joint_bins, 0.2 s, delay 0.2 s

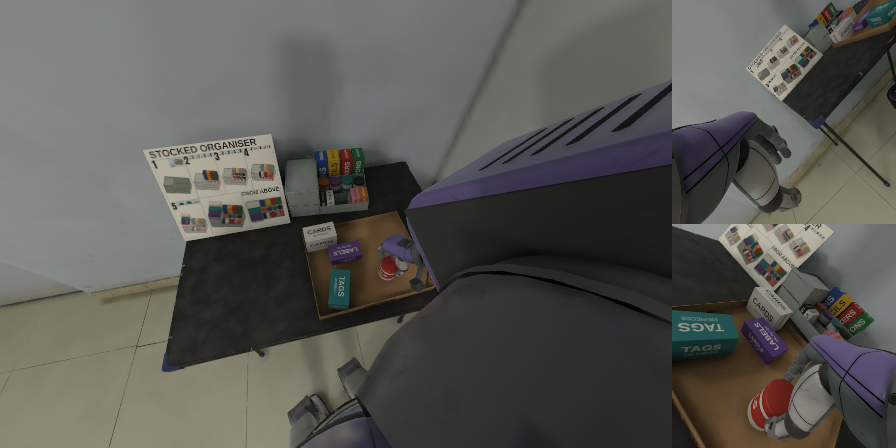R joints -44 55 1 123 5 -33 50, 209 -324 824, -1 0 -100, 100 3 -1, 31, tips 15 13 124, 15 73 125, 7 44 66, -10 41 57. L joints -32 20 52 104 90 -68 -86, 176 455 881, 27 3 -96, -81 54 -21, 40, tips 15 -19 124, 24 -74 125, 6 -75 125, -10 -40 66. Torso joints 532. Base. Head -35 55. Camera 71 -41 1417, 47 -33 -82, -57 -82 0

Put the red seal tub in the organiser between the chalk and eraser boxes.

169 134 112 119 150 114 124 42 128 128 128 128 128 128 128 128 128 128 128 128 128 128 128 128 128 128 128 106 128 128 128 128 128 128 128 128 128 128 128 128 128 128 128 128 128 128
